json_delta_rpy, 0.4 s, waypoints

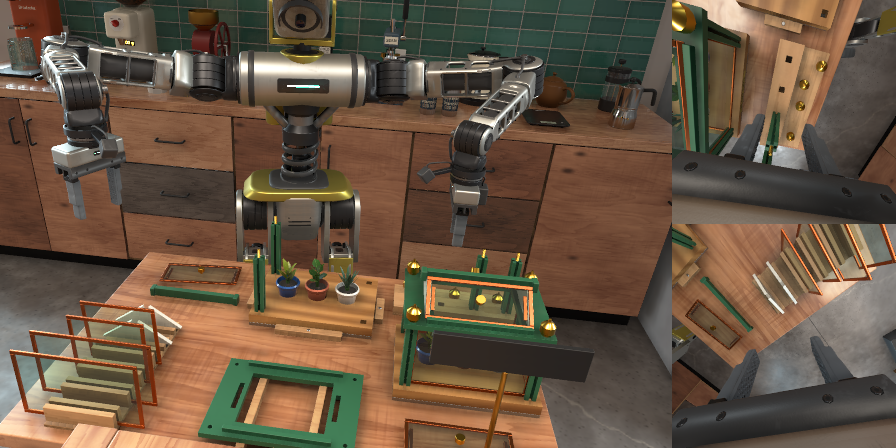R 420 -390 282, 0 0 -100, 78 -62 0, 66. L 395 309 199, 0 0 -100, -97 23 0, 48. Base. Camera 1379 -76 735, -88 12 -46, 11 99 5

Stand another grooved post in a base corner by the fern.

{"right": {"position": {"x": 0.2, "y": 0.1, "z": 0.4}}, "left": {"position": {"x": 20.0, "y": 57.5, "z": -0.6}, "rotation": {"roll": 0.2, "pitch": -0.1, "yaw": -0.1}}}
